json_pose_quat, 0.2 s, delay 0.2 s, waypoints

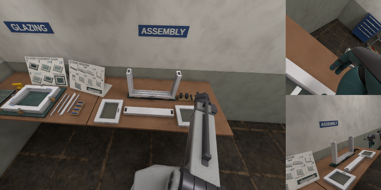R 576 -291 112, 4 -5 -100, 6 -100 5, 53, tips 15 14 122, 23 82 123, 6 81 123, -9 31 78, -18 32 70. Base. Head 5 48. Camera 32 177 873, 67 6 -74, 9 -100 0
{"arm": {"position": [0.576, -0.291, 0.112], "rotation": [0.024, 0.999, 0.028, 0.021], "gripper": 0.053, "thumb": [0.015, 0.014, 0.122], "index": [0.023, 0.082, 0.123], "middle": [0.006, 0.081, 0.123], "ring": [-0.009, 0.031, 0.078], "little": [-0.018, 0.032, 0.070]}, "base": [0.000, 0.000, 0.000], "head": [0.085, 0.838]}

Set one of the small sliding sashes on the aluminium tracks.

{"arm": {"position": [0.597, -0.304, 0.067], "rotation": [-0.087, 0.996, 0.022, 0.002], "gripper": 0.054, "index": [0.023, 0.083, 0.123], "ring": [-0.009, 0.032, 0.077], "little": [-0.018, 0.032, 0.071]}}
